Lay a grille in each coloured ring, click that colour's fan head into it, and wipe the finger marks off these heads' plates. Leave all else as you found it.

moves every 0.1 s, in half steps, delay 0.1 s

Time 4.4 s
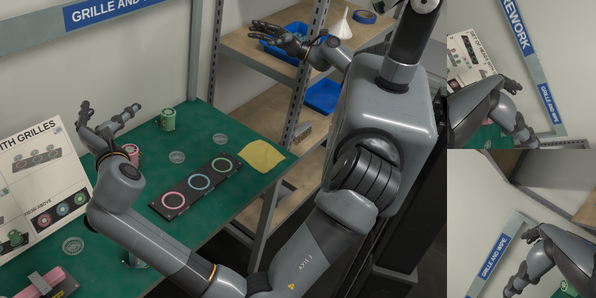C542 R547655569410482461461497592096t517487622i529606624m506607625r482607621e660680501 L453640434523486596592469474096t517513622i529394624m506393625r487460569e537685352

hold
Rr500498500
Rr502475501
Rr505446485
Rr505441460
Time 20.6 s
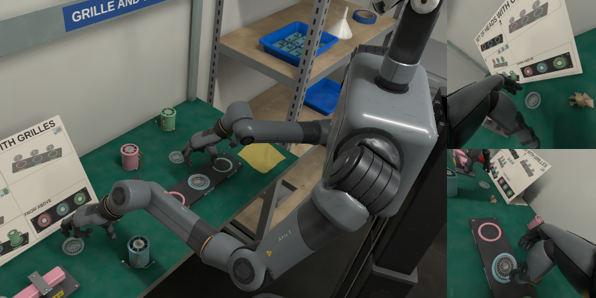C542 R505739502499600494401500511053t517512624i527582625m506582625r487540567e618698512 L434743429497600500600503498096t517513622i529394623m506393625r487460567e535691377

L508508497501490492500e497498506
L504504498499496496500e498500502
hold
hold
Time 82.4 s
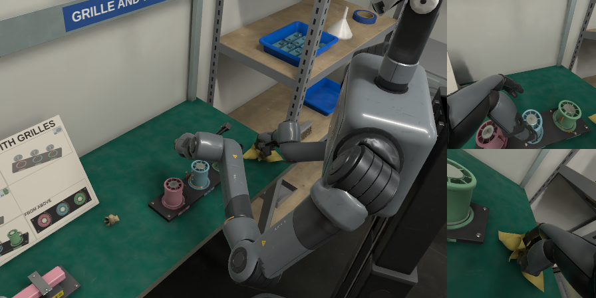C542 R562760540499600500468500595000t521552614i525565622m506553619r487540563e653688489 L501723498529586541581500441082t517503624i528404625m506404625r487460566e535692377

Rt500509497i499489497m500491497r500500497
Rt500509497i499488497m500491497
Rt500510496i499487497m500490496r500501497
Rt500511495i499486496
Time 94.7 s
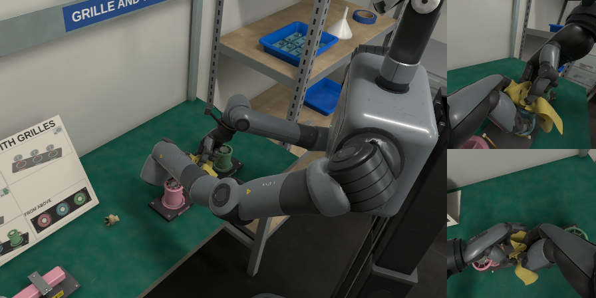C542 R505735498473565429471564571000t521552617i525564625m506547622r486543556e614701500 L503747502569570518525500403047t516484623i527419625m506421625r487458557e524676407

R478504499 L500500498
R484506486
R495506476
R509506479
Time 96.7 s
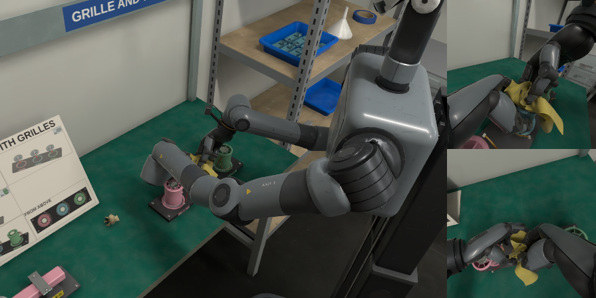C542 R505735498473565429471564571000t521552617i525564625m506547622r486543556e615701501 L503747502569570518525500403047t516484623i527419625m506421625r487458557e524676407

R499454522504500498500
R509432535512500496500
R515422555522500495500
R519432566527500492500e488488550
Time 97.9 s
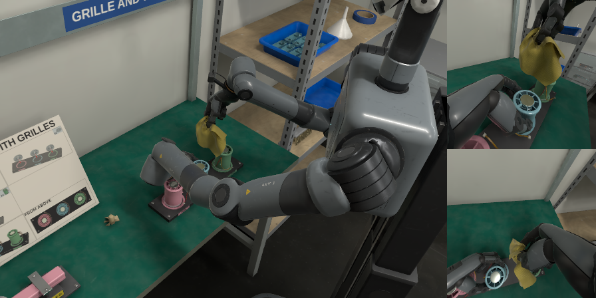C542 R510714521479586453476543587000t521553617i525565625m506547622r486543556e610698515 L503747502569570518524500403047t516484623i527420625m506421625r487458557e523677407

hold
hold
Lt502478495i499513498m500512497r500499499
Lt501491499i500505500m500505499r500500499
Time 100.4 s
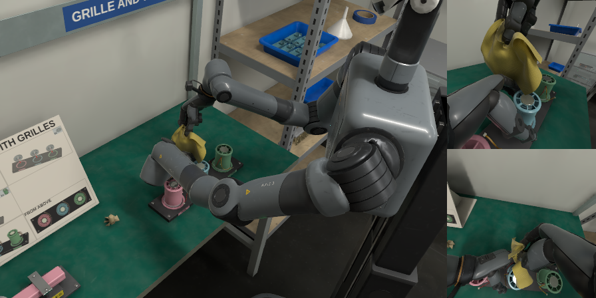C542 R490714506499586448446543573000t521553617i525565625m506547622r486543556e588694518 L502747501569570518524500403080t517502623i528405625m506405625r487460566e524677407

R445498461498472502500
R462500471498480500500 L498496498
R480500484 L490480497
R496498497500498502500 L481460494
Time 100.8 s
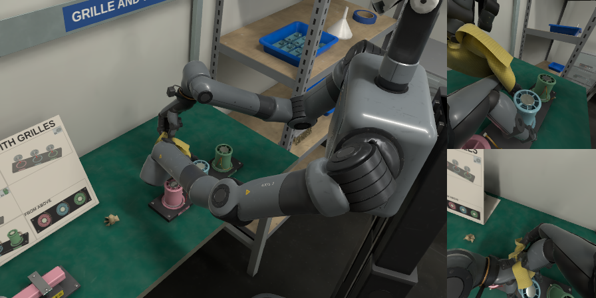C542 R479714498509585449433543561000t521553618i525565625m506547622r486543556e578691517 L502746501570570518524500403080t517502623i528405625m506405625r487460566e523676406

L474438489500498498500
R502500500 L471426480501492496500e472492439
L469444460503482492500
L462468442507474489500
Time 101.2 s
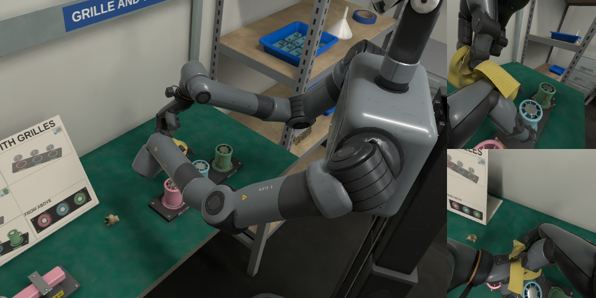C542 R478713498507586449433542561000t521553617i525565625m506546621r486543556e578691518 L497733498570568521528500404080t517502623i528405625m506405625r487460566e518676393

L455478435508468487500
L461494434508468485500
L467522436506470487500
L470544441506472487500
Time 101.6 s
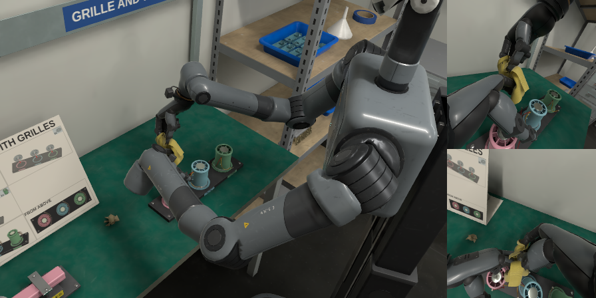C542 R479714498508586449433542561000t521553617i525565625m506546622r486543556e579691517 L488730484569560541550501413080t517502623i528405625m506405625r487460566e522681376

L478550458505480489500
L486544474501488494500
L494524489502494498500
hold
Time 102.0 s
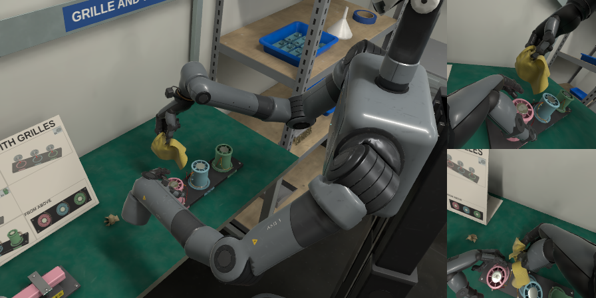C542 R479714498508586449433542561000t521553617i525565625m506546622r486543556e579691517 L484740476566555551561500421080t517502623i528405625m506405625r487460566e526684374

hold
hold
hold
hold
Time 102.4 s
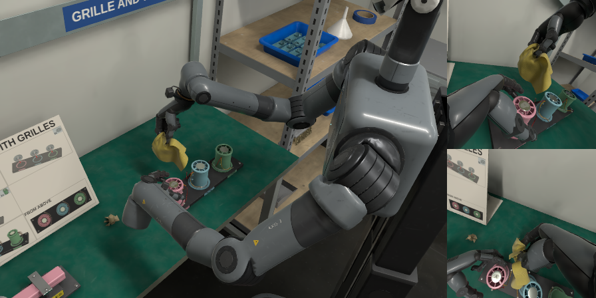C542 R479714498508586449433542561000t521553617i525565625m506546622r486543556e579691517 L484740476566554552561500421080t517502623i528405625m506405625r487460566e526684374

hold
hold
hold
hold
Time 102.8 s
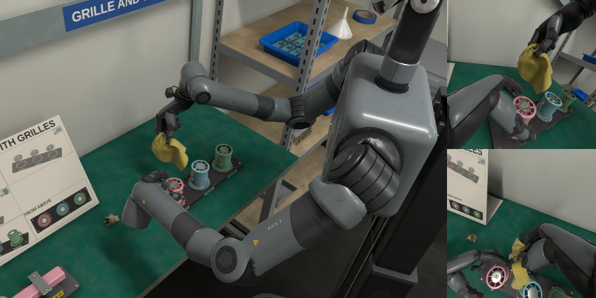C542 R479714498508586449433542561000t521553617i525565625m506546622r486543556e579691517 L484740476566554552561500421080t517502623i528405625m506405625r487460566e526684374

hold
L489510495t500496500i500503500m500504500
L481522494
L490530501i500503500
L501534508t500496501i500500499
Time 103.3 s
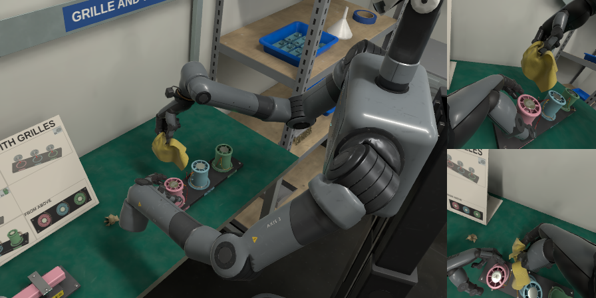C542 R479714498508586449433542561000t521553617i525565625m506546622r486543556e579691517 L481744476566554552561500421073t517498623i528408625m506408625r487460566e525684378

L512530513t500491501i500503500m500504500r500500498
L514522512t500501500i500501500m500501500r500500501
L509512507t500503499r500500501
Lm500498500
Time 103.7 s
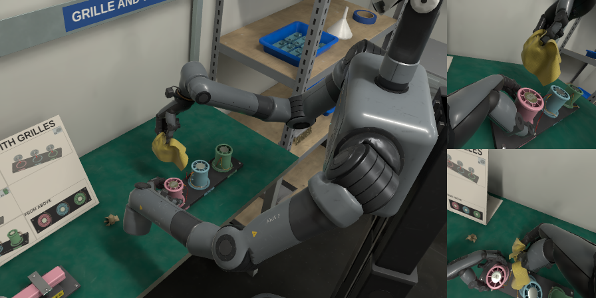C542 R479714498508586449433542561000t521553617i525565625m506546622r486543556e579691517 L483749478566554552561500421069t517496624i528409625m506410625r487460567e526685383

hold
hold
R502526498502500502500 Lt500493500i500504500m500505500
R505552491506500501500e518508500 Lm500505500
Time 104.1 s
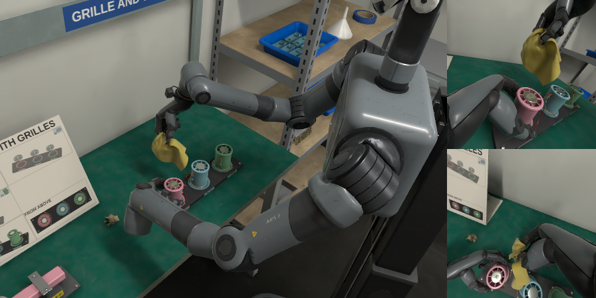C542 R479717498507586449433542561000t521553617i525565625m506546622r486543556e579692517 L483749478566554552561500421070t517497623i528410625m506410625r487460567e526685382

R510570481506500501500 Li500504500m500505500
R512574470504500501500 Lt500495500i500504500m500505500
R516554454498500500500 Lt500495500i500504500m500505500
R519528443490500497500 Li500504500m500505500
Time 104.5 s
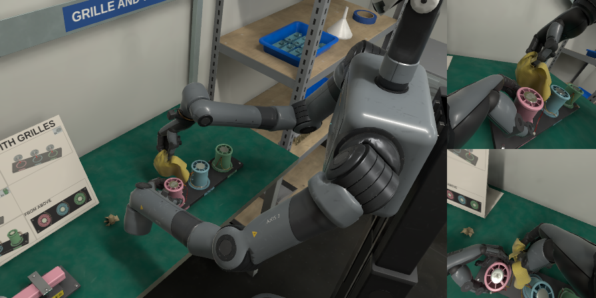C542 R482731491507587451433540562000t521553617i525565625m506546622r486543556e584695514 L483749478566554552561500421056t517489623i527415625m506417625r487460567e526685382

R518512439486500498500 Lt500496501i500504500m500505500
R517510445487500496500 Lt500496501i500505500m500501500
R511508460487500496500 Lt500496500
R505508477487500496500 Lt500496499i500502500m500503499r500500499
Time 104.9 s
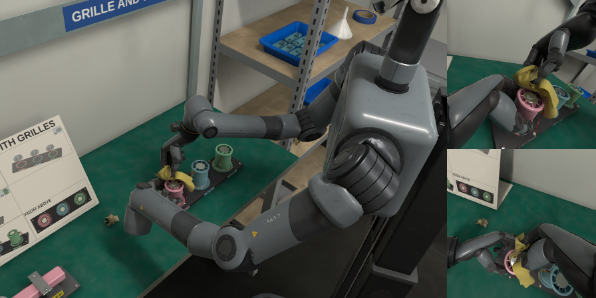C542 R485733480510581443434548557000t521553617i525565625m506546622r486543556e586697509 L483749478566554552561500421051t517486624i527419625m506418625r487460567e526685382

R503506490490500497500 Lt501485497i499507499m500509498r500500497
R502504498490500497500 Lt502475495i499513498m500514497
R502506498492500497500 Lt502473494i499514498m500515496r500500497
R501506496492500497500 Li499514498r500500497
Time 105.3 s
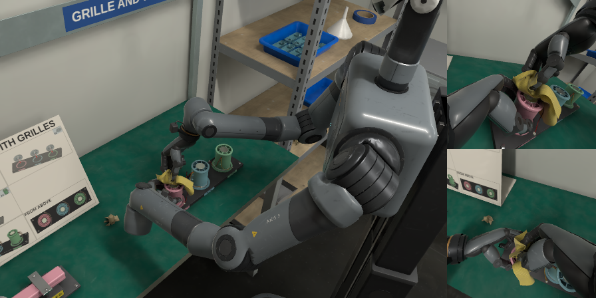C542 R486734478512577437435554554000t521553617i525565625m506546622r486543556e586697508 L483749478566554552561500421048t516484623i527420625m506420624r487460564e526685382

R502504498492500499500 Lr500500497
R502504498492500499500 Li499514498m500515497r500500497
R501504496492500497500 Lt502473494r500500497
R501506496492500497500
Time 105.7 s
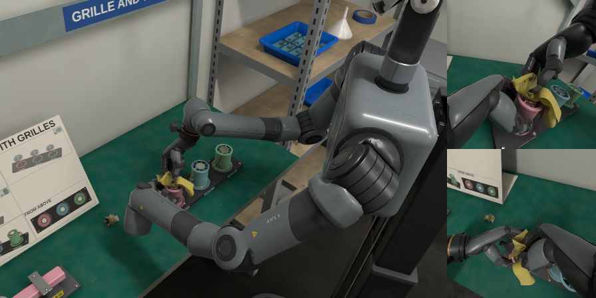C542 R486735477513572432436559550000t521553617i525565625m506546622r486543556e586698508 L483749478566554552561500421047t516484623i527420625m506420625r487460560e526685382

R500506498492500497500 Li499515498r500499497
R501506496492500497500
R501508496492500497500
R501510496492500497500 Lm500516496r500499499
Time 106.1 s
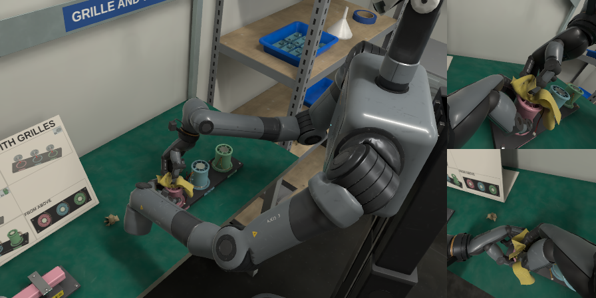C542 R486735476514567427437563546000t521553617i525565625m506546622r486543556e586698507 L483749478566555552562500421047t516484623i527420625m506420625r487459557e526685382

Ri499487496
hold
hold
R495508491
R488506485
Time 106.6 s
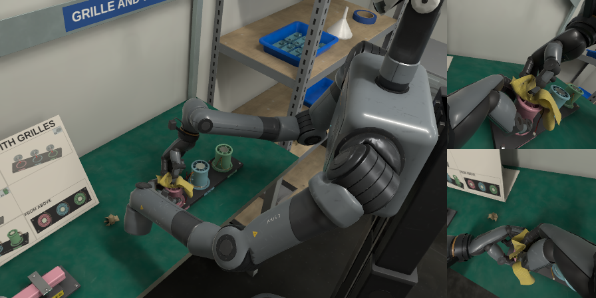C542 R486735476514566426437564545000t521552618i525564625m506546622r486543556e585697507 L483749478566555552562500421047t516484623i527420625m506420625r487458557e526685382

R495506480
R509506479 L502502500
R523506487
R528506500
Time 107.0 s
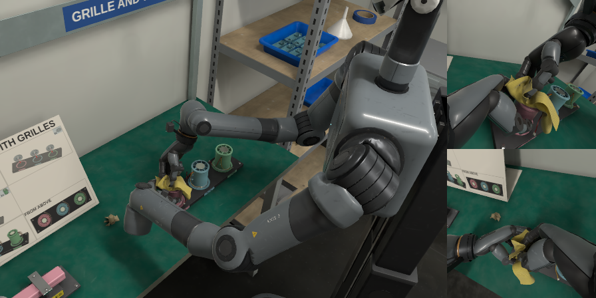C542 R486735473514566426437564545000t521552618i525565625m506546622r486543556e586698506 L483749478566554552562500421047t516484623i527420625m506420625r487458557e527685382

R520506514
R507506521
R493506521
R482504514
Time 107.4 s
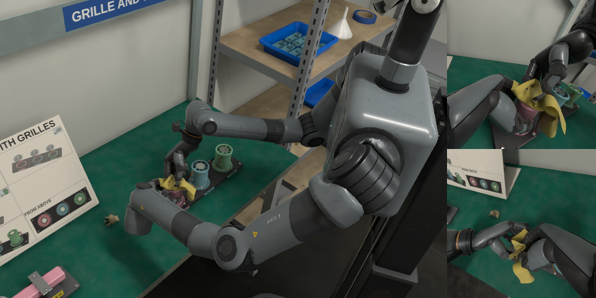C542 R488735475514565426437564544000t521552618i525564625m506546622r486543556e588698507 L483749478566554552562500421047t516484623i527420625m506420625r487458557e526685382

R478504499
R482504486
R495506478
R509506479
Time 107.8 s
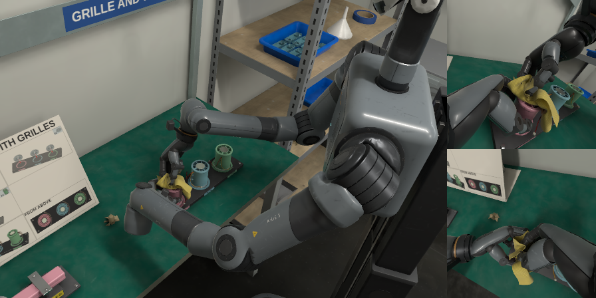C542 R484735475514566426437564545000t521552618i525564625m506546622r486543556e584697506 L483749478566555552562500421047t516484623i527420625m506420625r487458557e526685382

R523506489e519504504
R528506500
R520506514
R507506523
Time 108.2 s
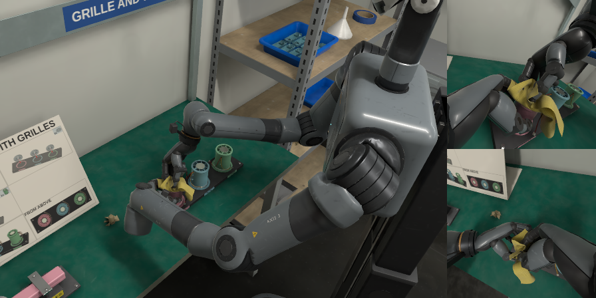C542 R488735473514566426437564545000t521552618i525564625m506546622r486543556e588698507 L483749478566554552562501421047t516484623i527420625m506420625r487458557e527685382

R493506521
R481504512
R478504499
R482504486
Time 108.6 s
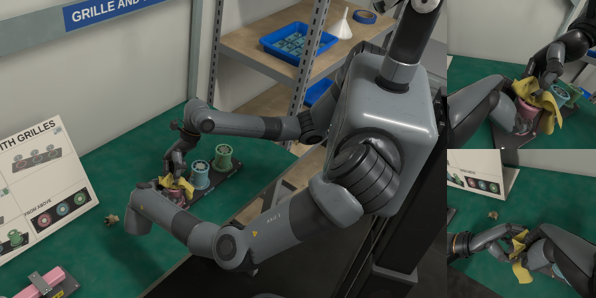C542 R486735476514565426437564544000t521552618i525564625m506546622r486543556e585697508 L483749478566555552562500421047t516484623i527420625m506420625r487458557e526685382

R495506478
R509506479
R523506487
R528506500
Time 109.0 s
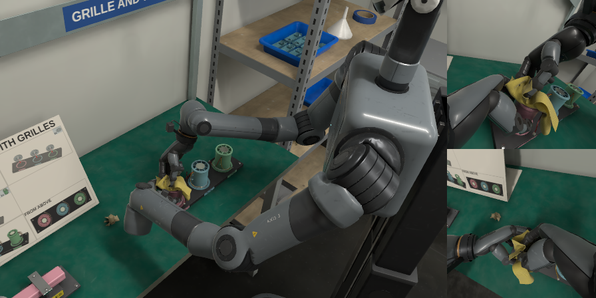C542 R486735473514566426437564545000t521552618i525565625m506546622r486543556e586698506 L483749478566554552562500421047t516484623i527420625m506420625r487458557e527685382

R520506516
R507506523
R493506521
R481504512
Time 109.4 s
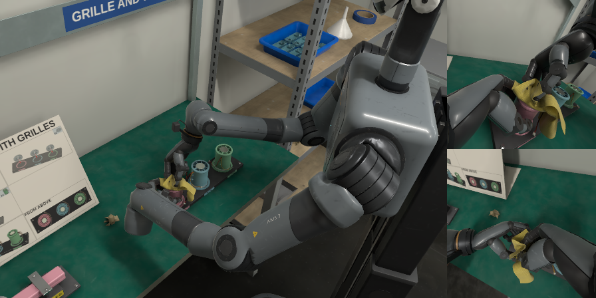C542 R488735475514566426437564544000t521552618i525564625m506546622r486543556e588698508 L483749478566554552562500421047t516484623i527420625m506420625r487458557e526685382

R478504499
R482504486
R495506478
R509506479
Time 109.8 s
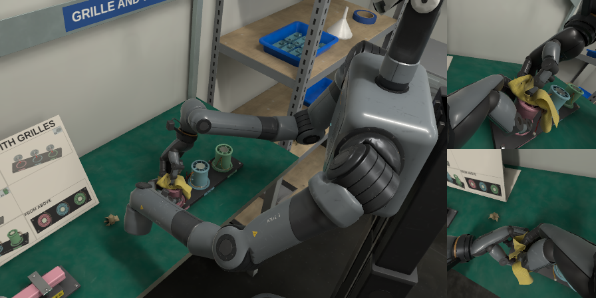C542 R485735474514566426437564545000t521552618i525564625m506546622r486543556e584697507 L483749478566555552562500421047t516484623i527420625m506420625r487458557e526685382

R523506489
R526506501
R520506514
R509506523
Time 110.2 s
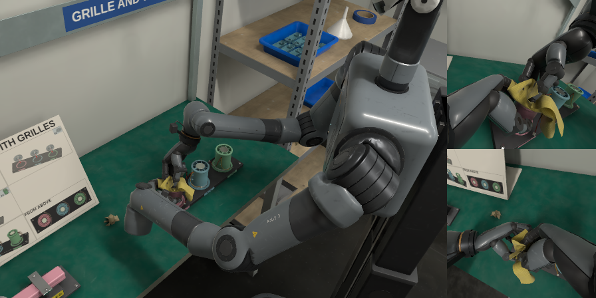C542 R488735473514566426437564545000t521552618i525564625m506546622r486543556e588698507 L483749478566554552562501421047t516484623i527420625m506420625r487458557e527685382

R493506521
R482500516
R484480514
R488454518504500499500
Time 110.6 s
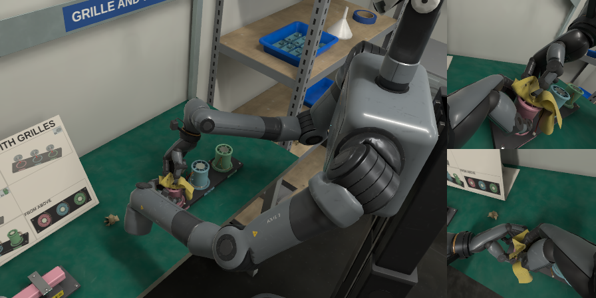C542 R486735477515565426438564545000t521552618i525565625m506546622r486543556e586697508 L483749478566554552561500421047t516484623i527420625m506420625r487458557e526685382

R488430536512500502500
R485422554521500505500
R480434567527500509500
R479452569532500510500
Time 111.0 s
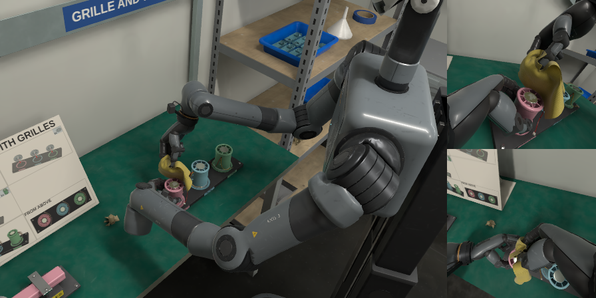C542 R483720486512574434436557552000t521552618i525565625m506546622r486543556e581694514 L483749478566555552562500421047t516484623i527420625m506420625r487458557e526685382

R483466559527498509500
R487476542519498506500
R495488521510500503500
hold
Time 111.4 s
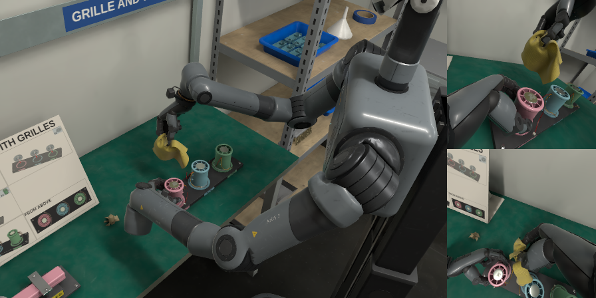C542 R480714499508585448433543560000t521552618i525565625m506546622r486543556e579691519 L483749478566554552561500421047t516484623i527420625m506420625r487458557e527685382

hold
R500502500
hold
R500500500
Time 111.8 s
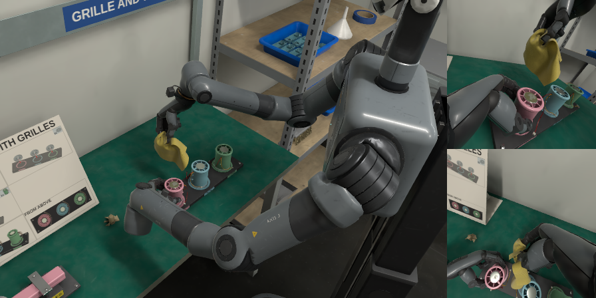C542 R480714499508585449433543561000t521552618i525565625m506546622r486543556e579691519 L483749478566554552562500421047t516484623i527420625m506420625r487458557e526685382

hold
hold
hold
hold
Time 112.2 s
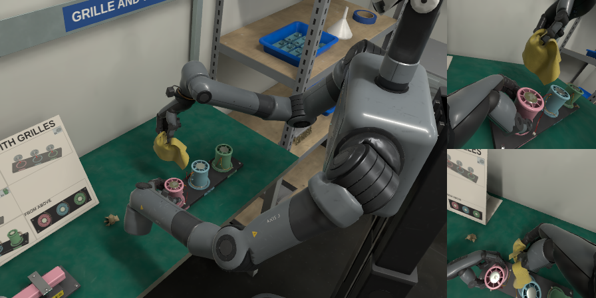C542 R480714499508585449433543561000t521552618i525565625m506546622r486543556e579691519 L483749478566554552562500421047t516484623i527420625m506420625r487458557e526685382

hold
hold
hold
hold
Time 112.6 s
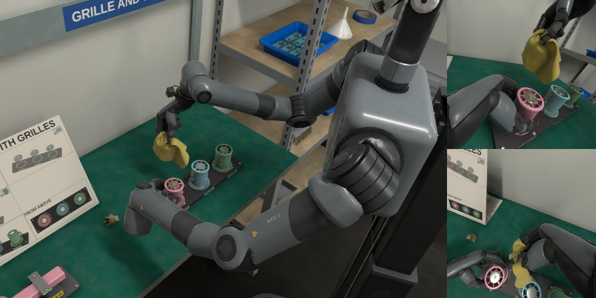C542 R480714499508585449433543561000t521552618i525565625m506546622r486543556e579691519 L483749478566554552562500421047t516484623i527420625m506420625r487458557e526685382

hold
hold
hold
hold
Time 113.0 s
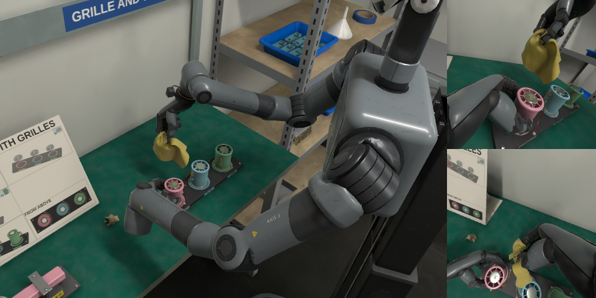C542 R480714499508585449433543561000t521552618i525565625m506546622r486543556e579691519 L483749478566554552562500421047t516484623i527420625m506420625r487458557e526685382

hold
hold
R510520497499502490500
R519544493495502480500
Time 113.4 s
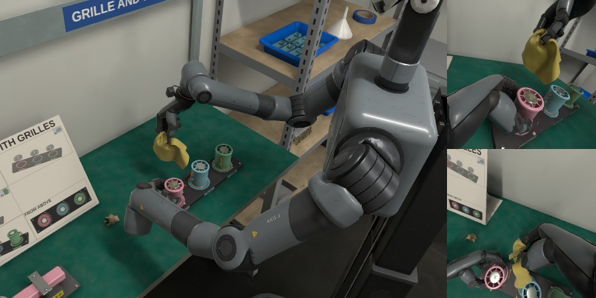C542 R480715499508585449433543561000t521552618i525565625m506546622r486543556e579691518 L483749478566554552562500421047t516484623i527420625m506420625r487458557e526685382

R526562486493502475500
R531568478492502473500e499506490
R529550460489502479500e502508486
R523528445486502488500
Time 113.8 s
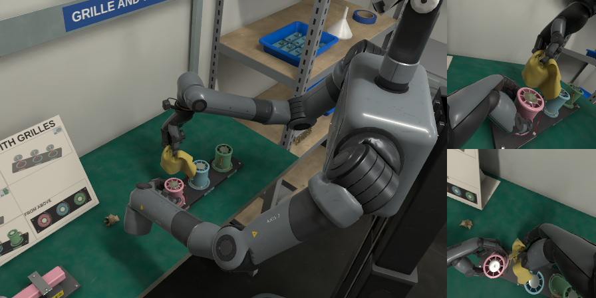C542 R486728495523579444444558559000t521552618i525565625m506546622r486543556e579692516 L483749478566554552561500421047t516484623i527420625m506420625r487458557e527685382

R520516437485500494500
R517510441485500496500
R511508458487500496500
R507506475488500498500
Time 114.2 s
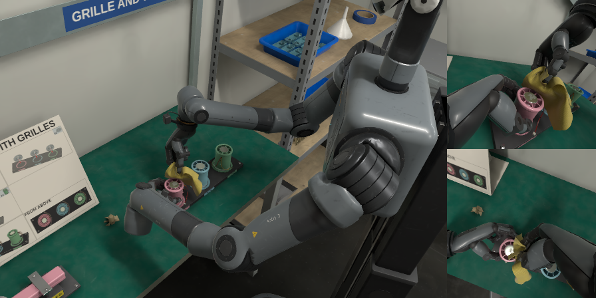C542 R491731482527571435447567552000t521552618i525565625m506546622r486543556e581695510 L483749478566554552562500421047t516484623i527420625m506420625r487458557e526685382

R504506487490500497500
R501506496492500497500
R500506498490500497500
R500506498490500497500
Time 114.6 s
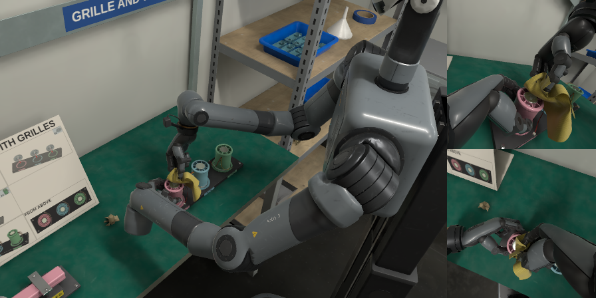C542 R491732479528565430449572547000t521552618i525565625m506546622r486543556e581695509 L483749478566554552562500421047t516484623i527420625m506420625r487458557e526685382

R501504496492500497500
R501504496492500499500
R501506496492500499500
R502506498492500497500
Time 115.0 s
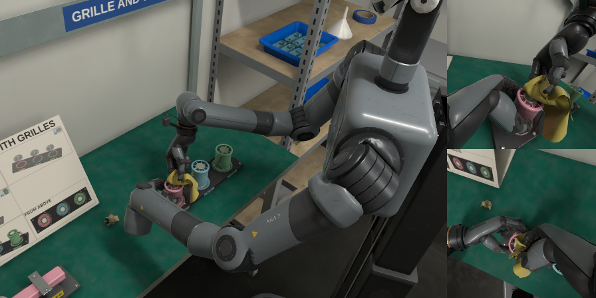C542 R492733478529560425450576541000t521552618i525565625m506546622r486543556e581696509 L483749478566554552562500421047t516484623i527420625m506420625r487458557e526685382

R502504498492500497500
R499504496492500499500
R499506496492500499500
R502506498492500497500
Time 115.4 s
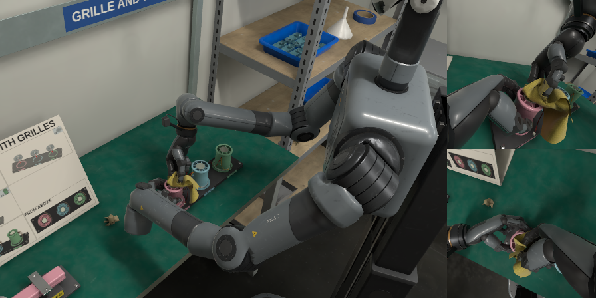C542 R492734477530554422451580536000t521552618i525565625m506546622r486543556e581696508 L483749478566554552562500421047t516484623i527420625m506420625r487458557e527685382

hold
hold
hold
hold
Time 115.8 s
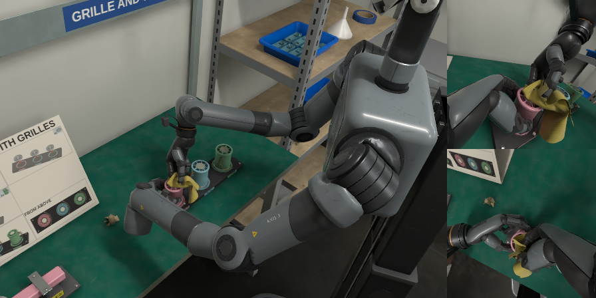C542 R492735477531552420452581534000t521552618i525565625m506546622r486543556e580696508 L483749478566555552561500421047t516484623i527420625m506420625r487458557e527685382

R491504493
R486506488
R495506480e496498501
R507504477e509502509
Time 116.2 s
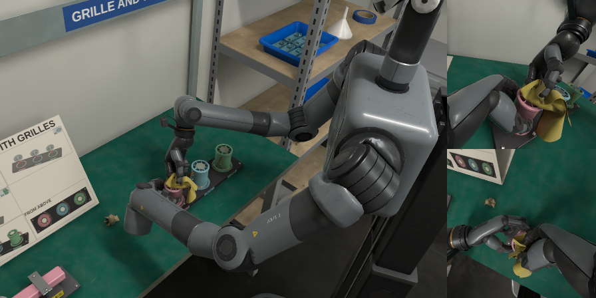C542 R490735476531552420452581534000t521552618i525564625m506546622r486543556e579695508 L483749478566555552562500421047t516484623i527420625m506420625r487458557e526685382

R518504486e518502518
R526506501e524504517
R522506513
R509504523
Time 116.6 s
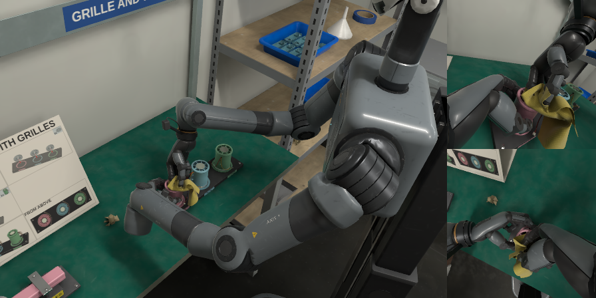C542 R494735474531552420452581534000t521552618i525564625m506546622r486543556e583696511 L484749478566554552561501421047t516484623i527420625m506420625r487458557e527685382

R493504521
R479504513
R478504499
R482504486
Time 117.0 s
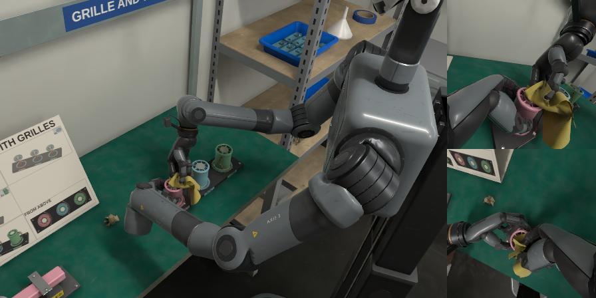C542 R492735478531552420452581534000t521552618i525564625m506546622r486543556e580694511 L483749478566555552562500421047t516484623i527420625m506420625r487458557e526685382

R493504479
R507504477
R520504485
R528504498
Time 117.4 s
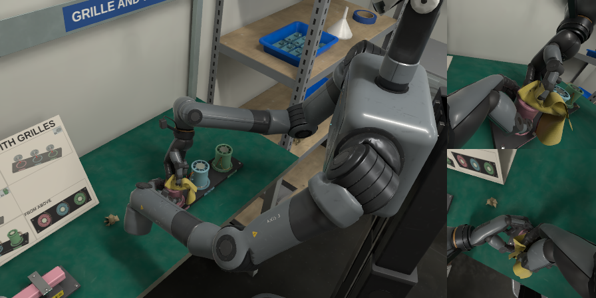C542 R491735474531552420452581534000t521552618i525564625m506546622r486543556e581695510 L483749478566554552561500421047t516484623i527420625m506420625r487458557e526685382

R522504513
R509504523
R491504521
R479504513
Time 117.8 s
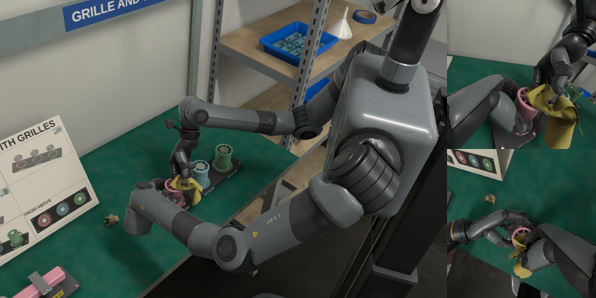C542 R494735477531552420452581534000t521552618i525564625m506546622r486543556e582695511 L483749478566555552562500421047t516484623i527420625m506420625r487458557e526685382

R478504499
R482504484
R493504477
R507504477
